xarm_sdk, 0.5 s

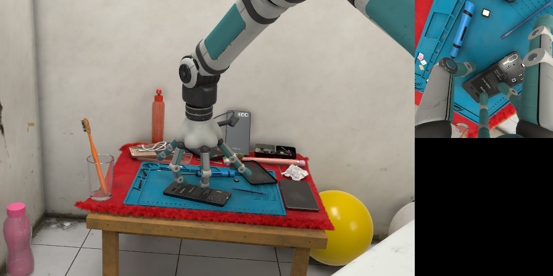R 704 -143 45, 6 -10 -99, -47 88 -12, 59, tips 0 -37 147, 109 -35 132, 22 30 147, -22 30 147, -110 -36 132. Camera -4 525 460, 68 -66 -31, -68 -73 6
arm.set_servo_cartesian([703.9, -143.4, 45.1, -173.2, 0.1, -151.8])
arm.set_gripper_position(315)
arm.move_thumb(0.0, -37.4, 146.5)
arm.move_index(109.4, -35.3, 132.4)
arm.move_middle(22.0, 30.3, 147.1)
arm.move_ring(-21.9, 30.0, 147.0)
arm.move_little(-110.0, -35.7, 131.8)

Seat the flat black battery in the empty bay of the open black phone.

arm.set_servo_cartesian([703.9, -143.3, 119.2, -173.1, 0.1, -151.8])
arm.set_gripper_position(391)
arm.move_thumb(0.0, -44.6, 146.5)
arm.move_index(113.7, -36.6, 128.1)
arm.move_middle(26.0, 36.4, 147.0)
arm.move_ring(-26.0, 36.1, 147.0)
arm.move_little(-113.5, -36.8, 128.2)
